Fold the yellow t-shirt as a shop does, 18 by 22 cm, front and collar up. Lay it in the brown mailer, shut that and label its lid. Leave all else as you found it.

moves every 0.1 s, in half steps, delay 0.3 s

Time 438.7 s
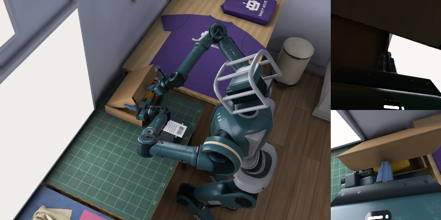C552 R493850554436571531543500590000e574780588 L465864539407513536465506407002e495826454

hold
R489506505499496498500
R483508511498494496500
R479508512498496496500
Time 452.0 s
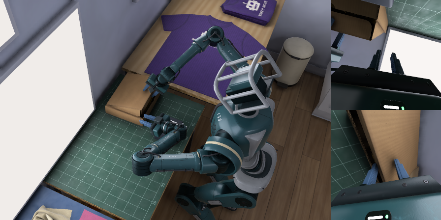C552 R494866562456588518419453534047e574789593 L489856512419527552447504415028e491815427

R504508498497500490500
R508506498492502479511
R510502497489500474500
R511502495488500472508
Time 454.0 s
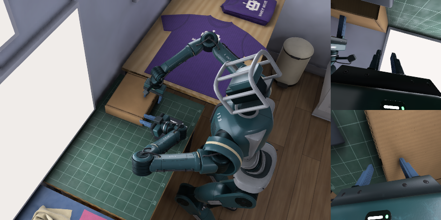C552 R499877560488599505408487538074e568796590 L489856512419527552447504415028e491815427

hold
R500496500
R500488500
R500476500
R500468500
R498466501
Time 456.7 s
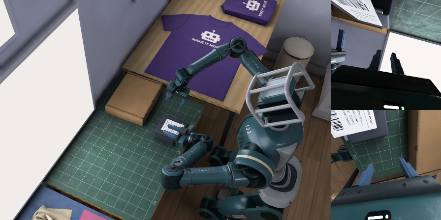C552 R531863544488599505408487538074e602791575 L520856496419526552447504415028e522815411

hold
L504500500504498498500 B499500500
L509500500507496496500
L512502501511496495500
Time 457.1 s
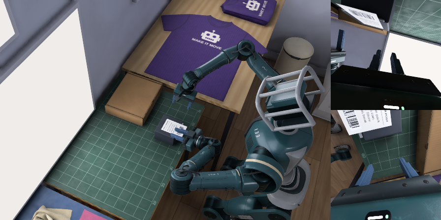C552 R537864541488599505408488538074e608791572 L526856493419527552447504415028e529815408

L513504500513494491500
L516506501519492488500
L521506501522490487500
L524508504527490487500
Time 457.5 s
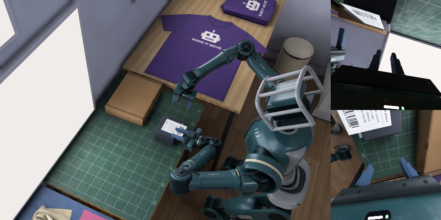C552 R537863541489599505408488538074e608791571 L528856493419526552449509415028e529817409

L525508505529488486503
L524510504528488484500
L522510505528488484500
L521512505528488484500
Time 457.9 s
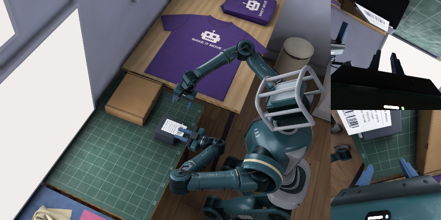C552 R537864541489599505408488538074e609791571 L532858493418526551456528414028e529823411

L519512506528488484500
L519514506528488484500
L519514506528488484500e509532518
L517514507528488484500
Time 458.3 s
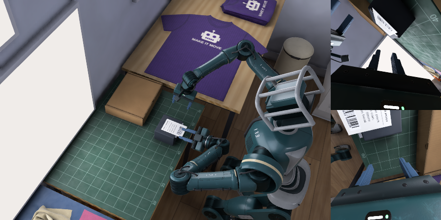C552 R537864541489599505408488538074e609791571 L537860494416526548468549419031e531832415

L515514508528488484500
L513514509528488484500
L512514512529488486500
L511516513529488486500
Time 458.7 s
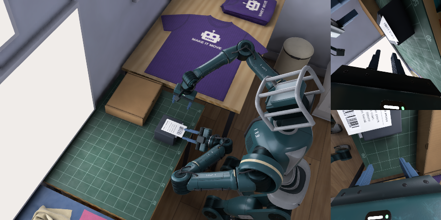C552 R537864541489599505408488538074e609791571 L541862496415526546482568429031e533840419

L508516512528488484500
L506518513530488483500
L507518514530488483500
L507520514528488484500
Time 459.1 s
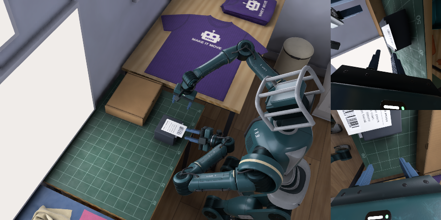C552 R537864541489599505408488538074e609791571 L543866498414527544497582443031e536848422

L507520514528488484500
L506520513526490485500
L505518511522490487500e514520506
L504516512520492490500
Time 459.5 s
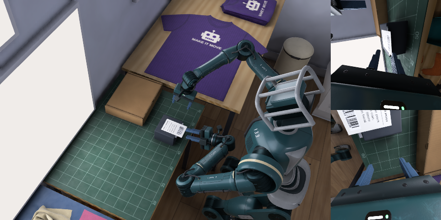C552 R537864541489599505408488538074e609791571 L545869501414529541512592462031e541855423

L503514510516494492500
L501512506513496494500
L502508504508496494500
L501504502504498496500
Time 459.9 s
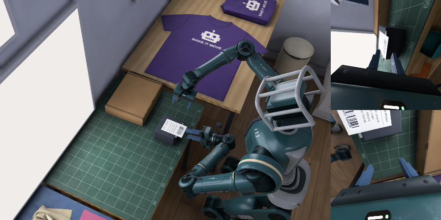C552 R537864541489599505408488538074e609791571 L546873503413530540524595480031e544860425

hold
hold
hold
hold
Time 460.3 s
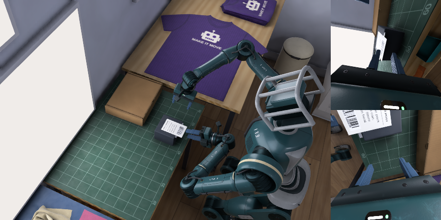C552 R537864541489599505408488538074e609791571 L546875504414531540528595487031e546862425

L501500502
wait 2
L502500499
hold
L498500501
L491500504
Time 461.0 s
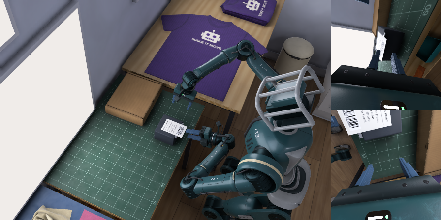C552 R537864541489599505408488538074e609791571 L546875505414531540528595487031e546862425

L481498507500500500494
L474498511
L472498512500500500491
L474500511
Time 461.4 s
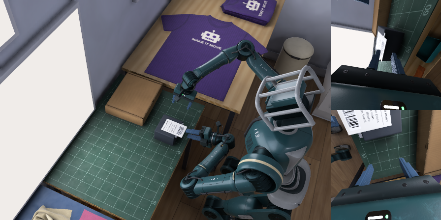C552 R537864541489599505408488538074e609791571 L546875505414531540528595487031e546862425

L478500509
L487500506
hold
L500500500
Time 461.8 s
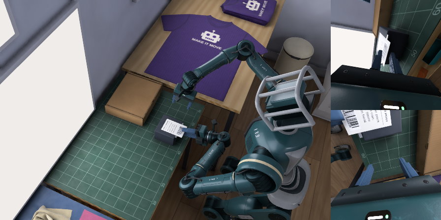C552 R537864541489599505408488538074e609791571 L540875507414531540528595487022e544861424

hold
L500500500500500500493
hold
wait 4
L500498500500500500494
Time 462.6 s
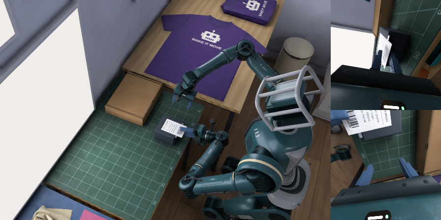C552 R537864541489599505408488538074e609791571 L539875508414531540528595487022e544860424

hold
L500498500501500502493
hold
hold
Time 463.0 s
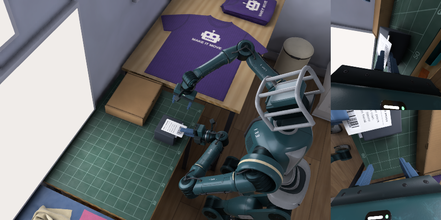C552 R537864541489599505408488538074e609791571 L539875508414531540528595487007e544860424

hold
hold
hold
L500506500496500496500
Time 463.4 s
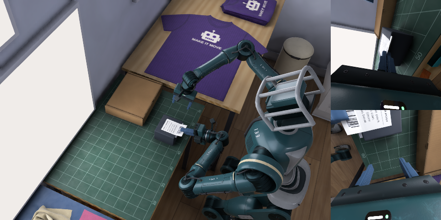C552 R537864541489599505408488538074e609791571 L538873508413529540527596488000e544860424

L500504500
L498498501496500493500
L498490501496500493500
L496484502497500495500
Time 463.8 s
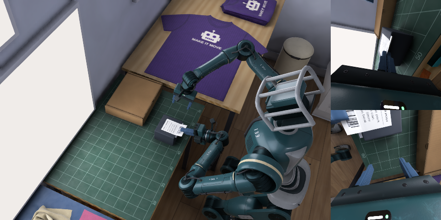C552 R537864541489599505408488538074e609791571 L538873508413530540527596488000e544860424

L495482503497500495500e492484506
L493482504496500493500
L493482504496500493500
L495484503497500495500
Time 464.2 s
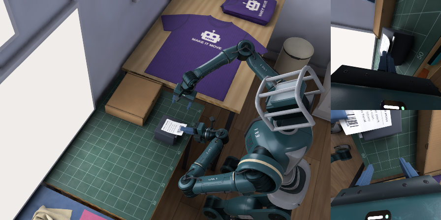C552 R537864541489599505408488538074e609791571 L538871508414534539531594486000e543859424

L495484503497500495500
L495482503497500495500
L495482503497500495500
L495484503498500496500
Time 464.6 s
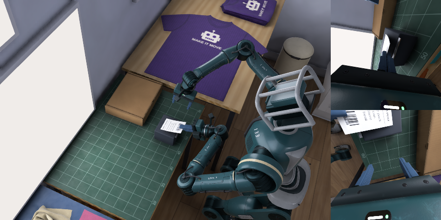C552 R537864541489599505408488538074e609791571 L537867509416539538535592484000e542856425

L494484501498500496500
L496488500498500496500
L496492502
hold
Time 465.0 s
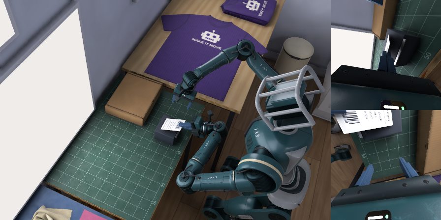C552 R537864541489599505408488538074e608791571 L536864510418542538538591482000e541855426

hold
hold
L500492500499500498500
L498484501
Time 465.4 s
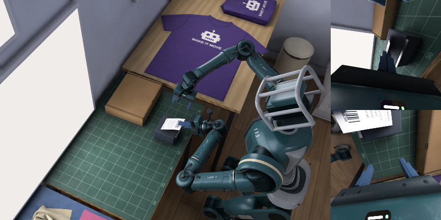C552 R537864541489599505408488538074e608791571 L535862510418543538540590482000e541854427

L496476502499500498500
L495474503499500498500
L495470503498500496500
L496472502
L496474502499500498500
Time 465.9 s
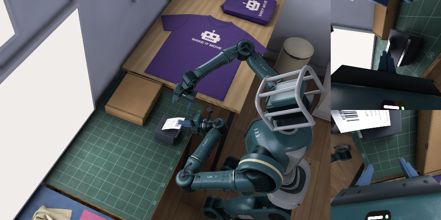C552 R537864541489599505408488538074e608791571 L535859510419545537541589481000e540853427

L496478502
hold
hold
hold
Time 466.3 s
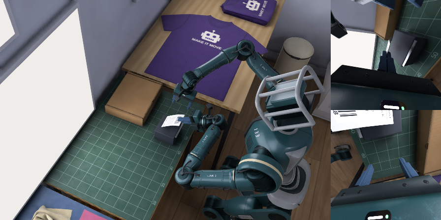C552 R537864541489599505408488538074e608791571 L534854510420546537542589480000e539850429

B503500500
B514500500
B529500500
L496502500499500498500 B545500499
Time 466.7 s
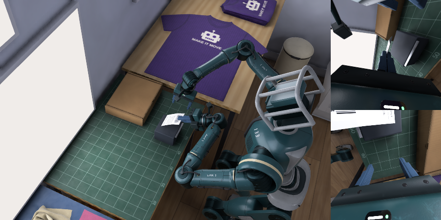C552 R537864541489599505408488538074e608791571 L533852510420547537542589480000e539849430

B554500499
L498500501 B560500499
B559500499
B554500499
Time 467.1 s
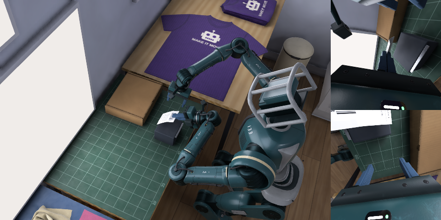C552 R528863546488599505408487538074e599791576 L524852515420547537542588480000e529849434

B544500500
B531500500
B515500500
hold
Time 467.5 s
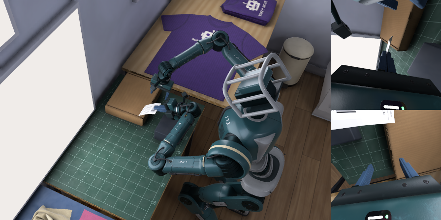C552 R506864557489599505408488538074e578791587 L502852527420547537543588480000e507849446

hold
hold
hold
hold
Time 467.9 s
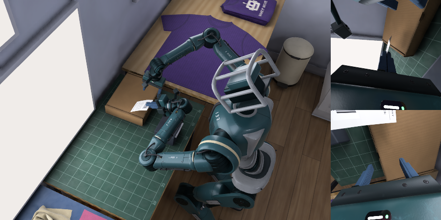C552 R498864561489599505408488538074e570791591 L494852531420547537543588480000e500849450

R497498504500504500500 L498500501
R495498507498508501496 L496500502
R491498513498512501500 L493500504
R488496517499516503497 L491500504
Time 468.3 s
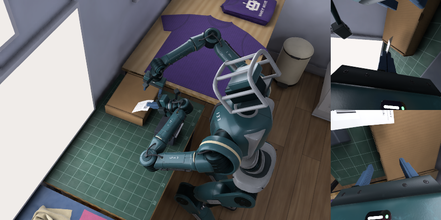C552 R499864561489599505408488538074e570791591 L495852530420547537542588480000e500849450

R486494521497520504500 L487500506
R483494524497522504496 L487500509
R479492529496526502500 L486500512500498500500
R475492530495530503496 L484500513
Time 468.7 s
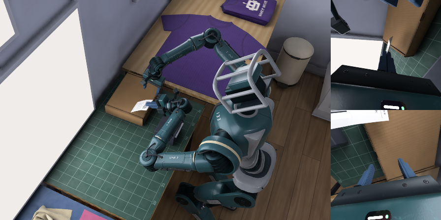C552 R497863563488599505412487546067e570791591 L494852531420547537543588480000e500849449

R475492530496532504500 L482498513
R474494529496532504495 L481498516
R473492527497532504500 L482500518
R473492527496532504495 L482502518
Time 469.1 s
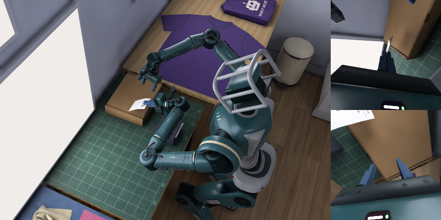C552 R493861569487599504422488562059e569792591 L490852533420547536543588480000e500849450

R473492527496534506500 L482502522500498500500
R471494526496536506494 L483502529
R470494524496536504500 L485502532
R470494524496534504495 L485504537
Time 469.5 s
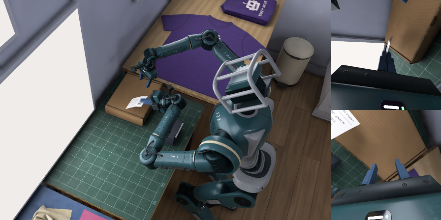C552 R487860575485599504439488579048e567793590 L486852537420547536543588480000e500848452

R471492526496534504500 L485504541
R470494524496536504494 L488506542500498500500
R474496520496536504500 L490506538
R479496515496534506496 L493506539
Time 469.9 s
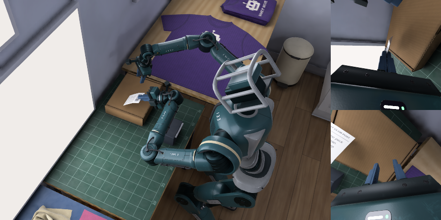C552 R481858580483598504462489592037e564795587 L483853543419547535543588481000e501847456

R482496513498532505500 L495506534
R486498512497530504496 L496506533
R488500508496530504500 L497506530
R488500508496530504496 L497506530
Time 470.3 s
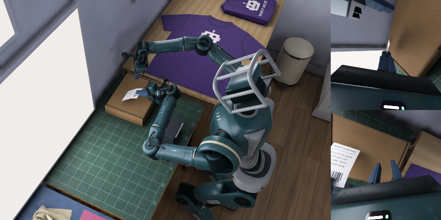C552 R475857585481598505487492599027e561797584 L481854552419547534543588481000e503846463

R490500507497528504500 L499506530503498501500
R492500506497528504497 L498506528
R494500505497526504500 L502506526500500500500
R495500503496522502500 L502506521
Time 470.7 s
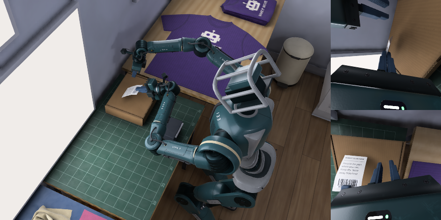C552 R473857587480598507510495599019e559798581 L480855559419547535543588481000e505845469

R496500502496520502500 L502506517
R496500502497516504497 L503504514
R498500501499512503500 L504502512
R500500500498508501500 L502502508
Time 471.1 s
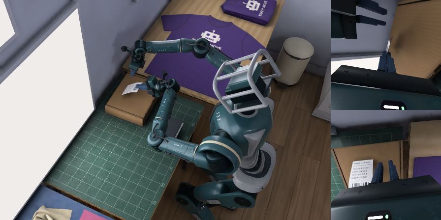C552 R471857588480598508528498596016e557798580 L480857564419547534543588482000e508844473

R500500500500504500500e500492496
R500500500500502500500
R500498500
hold
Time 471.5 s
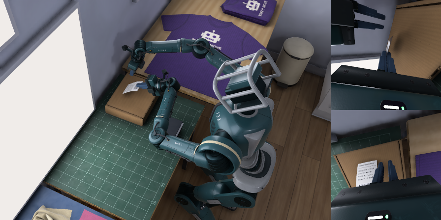C552 R471857588479597508537500593013e557798580 L480857567419547534543588482000e509844475

L500500500500498500500
hold
hold
R502500499
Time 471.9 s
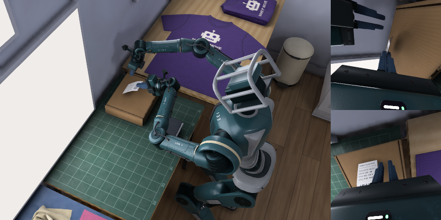C552 R471857588479597509538500592013e557797579 L481857567419547534543588482000e509844476

hold
hold
hold
L500502500
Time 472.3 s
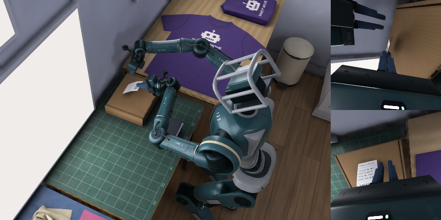C552 R471857588479597509538500592013e557797579 L481857567418547533543588482000e510844476

hold
L500506500
L500506500
R499500498 L500508500
R498502496 L500510500499500498500
R497502495 L500512500
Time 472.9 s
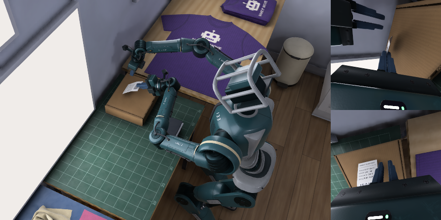C552 R471857588479597509538500592013e557797579 L481858567418547533543588482000e510844476

R497502495 L502510499
R497502495 L502510499
R498502492 L502510499
R496504488 L502512499499500498500
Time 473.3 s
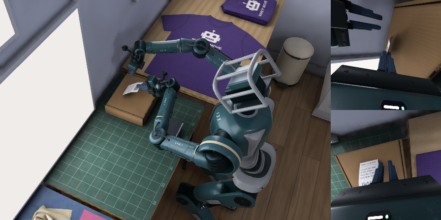C552 R471857587479597509538500592013e557797579 L481860567419548533544588482000e510845476

R495504485 L505510497498500496500
R494506483 L507510496
R494506483 L508508498499500498500
R494508483 L505510497498500496500
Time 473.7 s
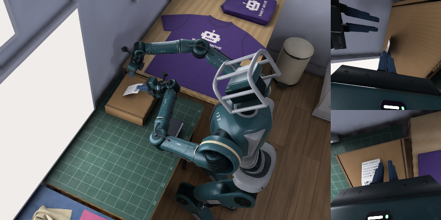C552 R470858585479597509538500592013e557798578 L481862567419548533545588482000e510846475

R493510481 L507510496e496498497
R492510479 L505512497498500496500
R492510479 L505512497
R492512479 L506512499500500496500
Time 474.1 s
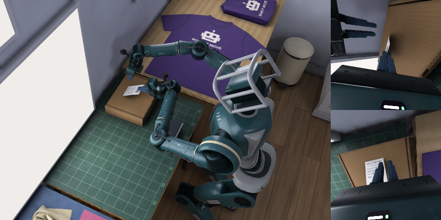C552 R469860582479597509538500592013e555798577 L483864566420551533547586481000e511847475

R494516479 L505512497
R495516480 L504512498498500496500
R494516483 L504514498498500496500
R495516485 L502514499498500496500
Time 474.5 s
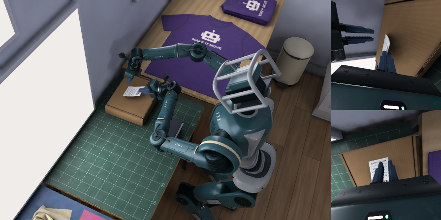C552 R467862577479597509538500592013e553800574 L484867566421553532549585480000e511847475

R496516487 L502514499498500496500
R497516490 L502512499
R498518492 L503510501499500498500
R499518494 L502510499499500498500
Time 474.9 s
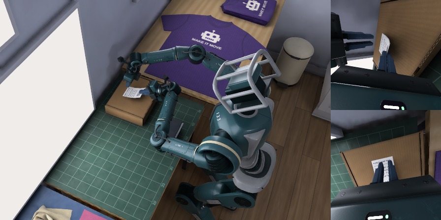C552 R466865573479597508538500592013e552801572 L484870565423555532551584479000e511849475

R499516494 L502508499
R500512496 L502508499501500497500
R501510497 L502506499
R501508497 L500504500499500498500
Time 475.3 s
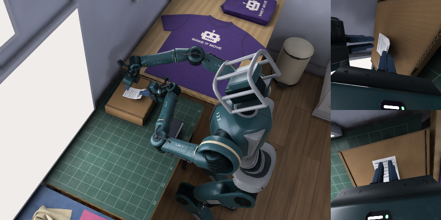C552 R466869572479598509538500592013e551803571 L485872565423556531552583479000e512849475

R500506500 L500504500
R500504500
hold
hold
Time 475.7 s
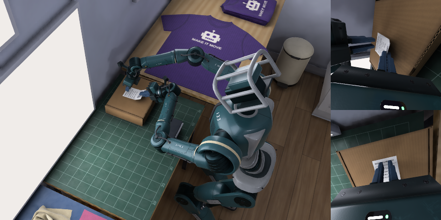C552 R466871571479597509538500592013e551804571 L485873565424557531553582478000e512850474

hold
R499502498
R499506498
R499508498
R500510500 L500502500
R499510498
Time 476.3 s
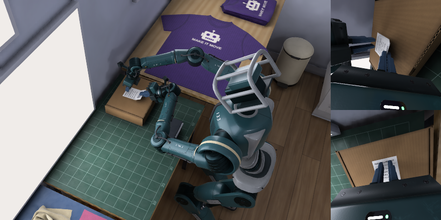C552 R466871571479597509538500592013e551805571 L485873565424557531553582478000e512850474

R499510498
R499508498 L500502500
R499506498
R499504498
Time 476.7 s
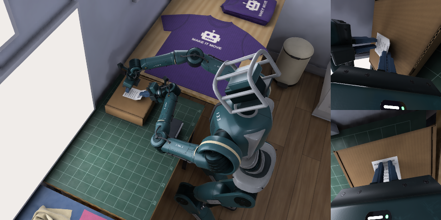C552 R466874571480598508538500592013e550806571 L485873565424557531553582478000e512850474

hold
hold
hold
hold
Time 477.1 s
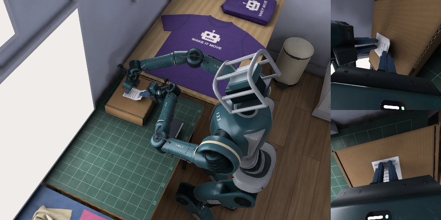C552 R465875570479597509538500592013e550806571 L485874565424557531553582478000e512850474

hold
R500502500
hold
R500504500
